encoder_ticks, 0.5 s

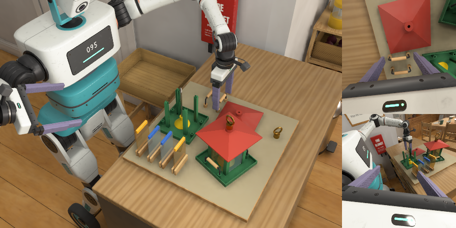R joints -7 54 56 137 -44 90 -3, 256 -216 1145, 23 88 -41, 86 -38 -33, 128. L joints 113 44 -123 89 -72 74 42, 513 280 920, 1 -1 -100, 8 -100 1, 98. Torso joints 346. Base. Camera 1001 -635 1878, -45 54 -71, 80 60 -5
1970,2659,2683,3605,1544,3077,2014,128,3337,2548,646,3060,1224,2891,2526,98,346,0,0,2048

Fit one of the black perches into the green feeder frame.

1970,2658,2683,3605,1544,3077,2014,128,3326,2548,644,3060,1217,2879,2528,58,346,0,0,2048
